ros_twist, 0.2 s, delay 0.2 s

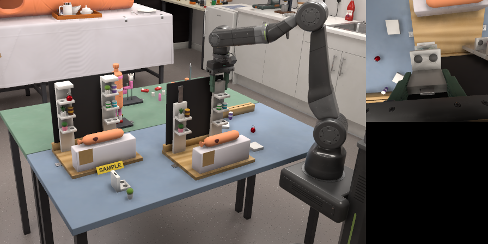R 492 205 1032, 1 0 -100, 1 100 0, 57. Base. Camera -827 1280 1607, 76 -52 -40, -55 -83 3

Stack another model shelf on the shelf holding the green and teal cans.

twist: {linear: {x: 0.001, y: -0.001, z: 0.006}, angular: {x: 0.00, y: 0.00, z: 0.00}}
gripper: {position: 0.072}
cmd_vel: {linear: {x: 0.000, y: 0.000}, angular: {z: 0.00}}
